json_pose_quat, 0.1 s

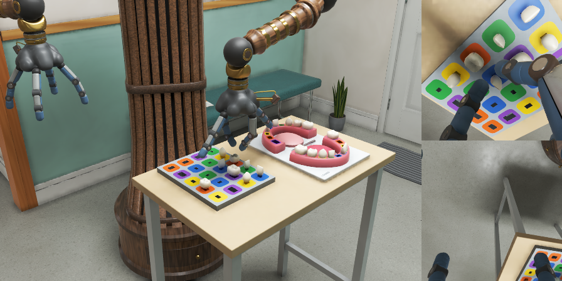R 557 -378 231, 0 0 -100, 0 100 0, 195, tips 0 -110 179, 109 0 179, 0 109 179, -109 0 179. L 681 187 103, 0 1 -100, 82 57 0, 18, tips 0 19 179, 146 0 157, 0 -19 179, -144 0 159. Base. Camera 1859 -44 689, -89 11 -43, 13 99 -2
{"right": {"position": [0.557, -0.378, 0.231], "rotation": [0.001, 0.000, -1.000, 0.000], "gripper": 0.195, "thumb": [0.000, -0.110, 0.179], "index": [0.109, 0.000, 0.179], "middle": [0.000, 0.109, 0.179], "ring": [-0.109, 0.000, 0.179]}, "left": {"position": [0.681, 0.187, 0.103], "rotation": [0.001, -0.463, -0.886, -0.003], "gripper": 0.018, "thumb": [0.000, 0.019, 0.179], "index": [0.146, 0.000, 0.157], "middle": [0.000, -0.019, 0.179], "ring": [-0.144, 0.000, 0.159]}, "base": [0.000, 0.000, 0.000]}

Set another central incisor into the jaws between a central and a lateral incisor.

{"left": {"position": [0.680, 0.148, 0.095], "rotation": [0.001, -0.475, -0.880, 0.001], "thumb": [0.000, 0.019, 0.178], "middle": [0.000, -0.019, 0.178], "ring": [-0.147, 0.000, 0.157]}}
